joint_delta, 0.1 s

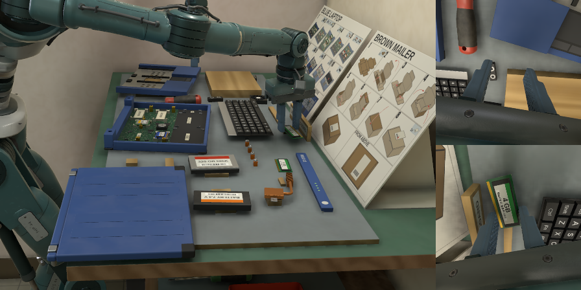R joints 78 27 -87 49 -94 75 -69, 629 -242 41, 9 8 -99, -100 -1 -9, 29. L joints 101 28 -110 88 -79 75 -146, 506 123 123, 0 0 -100, 38 92 0, 44. Torso joints 420. Base. Camera 3 -1402 506, 33 87 -37, 94 -34 3

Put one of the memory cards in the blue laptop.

R533529500584497538568489 B500500500
